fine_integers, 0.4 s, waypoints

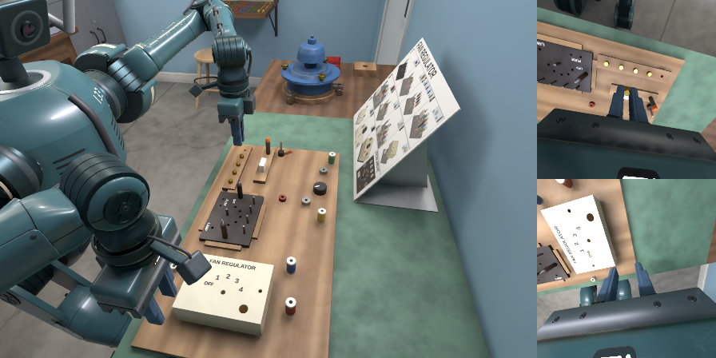R 362 -240 142, 0 0 -100, 0 -100 0, 30. L 347 204 120, 0 0 -100, 0 100 0, 10. Base. Camera 560 -424 548, -17 74 -65, 98 20 -3
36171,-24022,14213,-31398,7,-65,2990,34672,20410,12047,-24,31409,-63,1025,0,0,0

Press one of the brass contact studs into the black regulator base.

36173,-24029,14214,-31388,6,-65,2990,36290,10857,13325,-23,31405,-121,20,-18,-2,1
